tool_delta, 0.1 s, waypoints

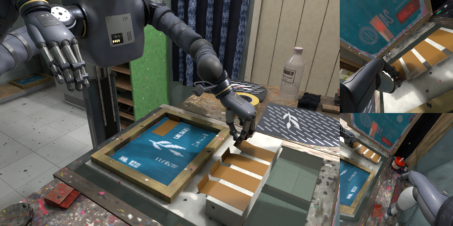R -225 201 541, 0 100 0, 72 0 -69, 96, tips 15 -12 123, 21 106 124, 4 106 125, -13 107 122, -28 104 102. L 201 440 644, 6 100 -4, -81 8 58, 0, tips 15 -36 124, 24 -51 125, 6 -50 126, -10 -40 65, -22 -39 59. Base. Camera 538, -1 48 88, 100 1 0

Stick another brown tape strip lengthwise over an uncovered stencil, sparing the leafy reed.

R500501499 L496483476492500500500t501486495i498506498m499506497r500500497l501500497 B500500500
